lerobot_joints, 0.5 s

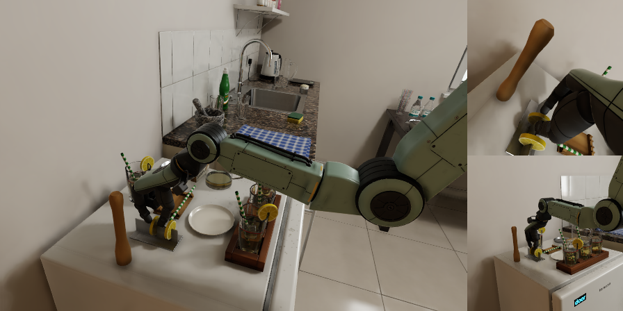R joints 2 18 81 0 -62 0, 709 -6 64, 0 0 -100, 100 -4 0, 5, tips 19 39 148, 21 73 150, 8 53 89, -13 49 79. Torso joints 787. Camera 407 459 527, 22 -87 -45, -95 -29 9
{"j1.pos": 2.2, "j2.pos": 18.1, "j3.pos": 80.7, "j4.pos": -0.1, "j5.pos": -61.6, "j6.pos": -0.3, "grip.pos": 4, "thumb_x.pos": 19.2, "thumb_y.pos": 38.9, "thumb_z.pos": 148.2, "index_x.pos": 21.1, "index_y.pos": 73.4, "index_z.pos": 150.1, "middle_x.pos": 8.3, "middle_y.pos": 52.8, "middle_z.pos": 89.4, "ring_x.pos": -13.5, "ring_y.pos": 48.7, "ring_z.pos": 79.5, "t1.pos": 787.3}

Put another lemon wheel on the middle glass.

{"j1.pos": 2.2, "j2.pos": 18.1, "j3.pos": 80.5, "j4.pos": -0.1, "j5.pos": -61.6, "j6.pos": -0.2, "grip.pos": 0, "thumb_x.pos": 19.2, "thumb_y.pos": 42.9, "thumb_z.pos": 148.2, "index_x.pos": 22.1, "index_y.pos": 67.1, "index_z.pos": 150.3, "middle_x.pos": 8.3, "middle_y.pos": 52.8, "middle_z.pos": 89.6, "ring_x.pos": -13.5, "ring_y.pos": 48.7, "ring_z.pos": 79.0, "t1.pos": 787.2}
